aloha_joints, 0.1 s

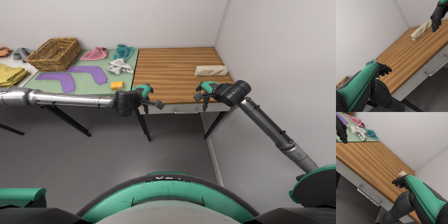R joints 16 42 -26 127 19 -72 37, 469 -163 934, 17 3 -98, 97 14 18, 96, tips 15 -10 124, 21 104 125, 4 104 125, -13 105 121, -28 103 103. L joints 89 51 -111 128 17 -66 94, 459 93 929, 25 -4 -97, -96 13 -25, 96, tips 15 11 123, 21 -104 124, 4 -104 125, -12 -105 121, -28 -102 104. Torso joints 305. Base. Head 0 52. Camera 103 0 1349, 57 0 -82, 0 -100 0
[1.557, 0.886, -1.945, 2.232, 0.294, -1.147, 1.641, 1.00, 0.015, 0.011, 0.123, 0.021, -0.104, 0.124, 0.004, -0.104, 0.125, -0.012, -0.105, 0.121, -0.028, -0.102, 0.104, 0.272, 0.741, -0.462, 2.224, 0.329, -1.260, 0.643, 1.00, 0.015, -0.010, 0.124, 0.021, 0.104, 0.125, 0.004, 0.104, 0.125, -0.013, 0.105, 0.121, -0.028, 0.103, 0.103, 0.305, 0.000, 0.000, 0.000, -0.001, 0.899]

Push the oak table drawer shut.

[1.583, 0.898, -1.930, 2.246, 0.371, -1.145, 1.595, 1.00, 0.015, 0.011, 0.123, 0.021, -0.104, 0.124, 0.004, -0.104, 0.125, -0.012, -0.105, 0.121, -0.028, -0.104, 0.103, 0.273, 0.741, -0.462, 2.225, 0.329, -1.261, 0.643, 1.00, 0.015, -0.010, 0.124, 0.021, 0.104, 0.125, 0.004, 0.104, 0.125, -0.012, 0.105, 0.121, -0.028, 0.103, 0.103, 0.305, 0.000, 0.000, 0.000, -0.001, 0.899]
